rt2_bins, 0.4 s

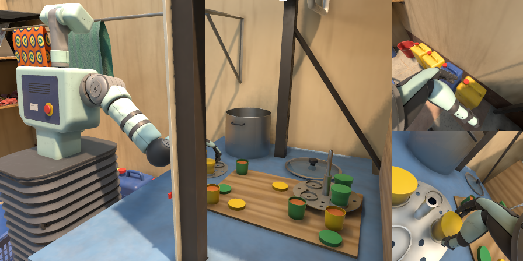R 361 -469 826, 0 0 -100, 62 -78 0, 58, tips 12 4 104, 19 75 105, 3 76 105. L 435 80 929, 44 -57 -70, -47 -81 36, 81, tips 13 10 103, 18 -89 104, 3 -90 105. Base. Camera -625 -1011 1298, 82 50 -29, 52 -86 -2

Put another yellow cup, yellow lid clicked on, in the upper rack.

0 96 92 146 128 128 122 0 129 118 127 127 137 128 128 137 128 128 128 128 128 128 128 0 128 128 128 128 128 128 128 128 128 128 128 128
